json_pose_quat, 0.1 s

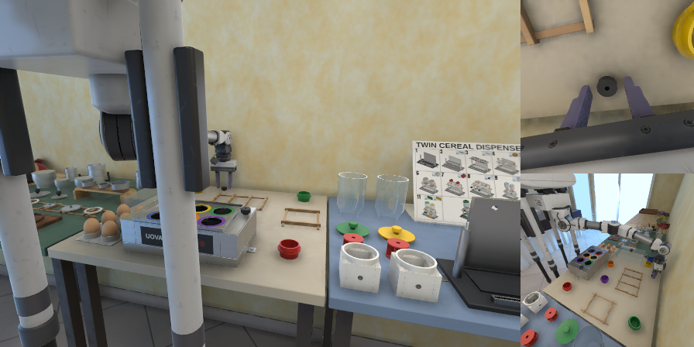R 925 101 24, 0 0 -100, -10 99 0, 45. Base. Camera -193 -347 370, 94 23 -23, 24 -97 1
{"arm": {"position": [0.925, 0.101, 0.024], "rotation": [0.001, -0.050, 0.999, 0.001], "gripper": 0.045}, "base": [0.000, 0.000, 0.000]}

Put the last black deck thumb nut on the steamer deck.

{"arm": {"position": [0.926, 0.102, 0.022]}}
